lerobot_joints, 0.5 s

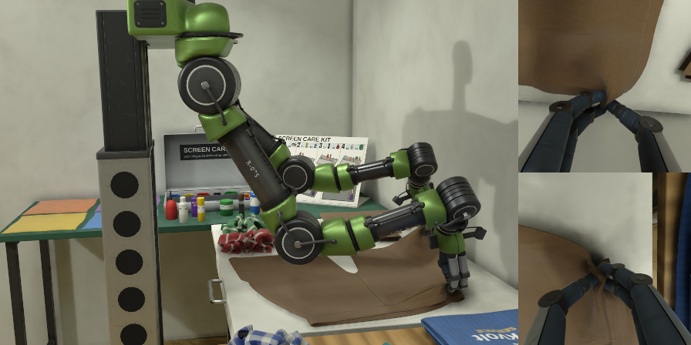R joints 12 23 87 43 -106 88, 624 -263 841, 17 0 -99, 0 -100 0, 0, tips 0 -14 144, 12 1 147, -12 1 145. L joints -19 40 64 -43 -101 -75, 719 89 875, 26 0 -97, 0 100 0, 0, tips 0 8 145, 12 -6 145, -12 -4 147. Torso joints 568. Base. Camera 23 -1421 1326, 13 98 -17, 99 -14 -2
{"right_j1.pos": 12.5, "right_j2.pos": 23.0, "right_j3.pos": 87.3, "right_j4.pos": 42.8, "right_j5.pos": -105.8, "right_j6.pos": 88.0, "right_grip.pos": 0, "right_thumb_x.pos": 0.0, "right_thumb_y.pos": -14.4, "right_thumb_z.pos": 143.9, "right_index_x.pos": 11.5, "right_index_y.pos": 1.2, "right_index_z.pos": 146.8, "right_middle_x.pos": -11.5, "right_middle_y.pos": 0.7, "right_middle_z.pos": 145.3, "left_j1.pos": -19.2, "left_j2.pos": 40.1, "left_j3.pos": 63.8, "left_j4.pos": -43.1, "left_j5.pos": -101.4, "left_j6.pos": -74.9, "left_grip.pos": 0, "left_thumb_x.pos": 0.0, "left_thumb_y.pos": 7.6, "left_thumb_z.pos": 145.0, "left_index_x.pos": 11.5, "left_index_y.pos": -5.9, "left_index_z.pos": 145.3, "left_middle_x.pos": -11.5, "left_middle_y.pos": -3.7, "left_middle_z.pos": 147.5, "t1.pos": 567.8, "forward.pos": 0.0, "left.pos": 0.0, "turn_left.pos": 0.0}

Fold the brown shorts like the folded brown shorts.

{"right_j1.pos": 13.5, "right_j2.pos": 17.0, "right_j3.pos": 99.2, "right_j4.pos": 44.5, "right_j5.pos": -103.9, "right_j6.pos": 85.8, "right_grip.pos": 0, "right_thumb_x.pos": 0.0, "right_thumb_y.pos": 15.2, "right_thumb_z.pos": 127.2, "right_index_x.pos": 11.5, "right_index_y.pos": -25.2, "right_index_z.pos": 130.2, "right_middle_x.pos": -11.5, "right_middle_y.pos": -20.8, "right_middle_z.pos": 131.3, "left_j1.pos": -22.2, "left_j2.pos": 30.2, "left_j3.pos": 89.3, "left_j4.pos": -48.4, "left_j5.pos": -108.0, "left_j6.pos": -79.4, "left_grip.pos": 0, "left_thumb_x.pos": 0.0, "left_thumb_y.pos": -24.3, "left_thumb_z.pos": 124.1, "left_index_x.pos": 11.5, "left_index_y.pos": 16.3, "left_index_z.pos": 132.7, "left_middle_x.pos": -11.5, "left_middle_y.pos": 24.9, "left_middle_z.pos": 130.9, "t1.pos": 567.9, "forward.pos": 0.1, "left.pos": -0.1, "turn_left.pos": 0.0}
